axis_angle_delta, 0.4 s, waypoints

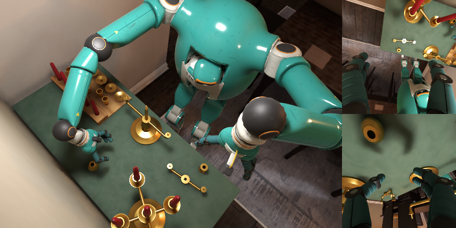R 573 -175 105, -28 32 -90, -84 -55 6, 60, tips 0 -39 145, 12 38 146, -12 37 146. L 489 208 442, 0 0 -100, 0 -100 0, 126, tips 0 75 145, 12 -74 147, -12 -74 147. Base. Camera 746 138 1014, -44 -17 -88, -52 85 10

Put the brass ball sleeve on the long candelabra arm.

right position: 4.8 -1.9 -2.4; rotation: -0.05 -0.07 -1.00 25.2; gripper: 6.0; thumb: 0.0 0.0 0.0; index: 0.0 0.1 0.0; middle: 0.0 0.0 0.0
left position: 0.0 0.0 0.0
base: 0.0 0.0 0.0
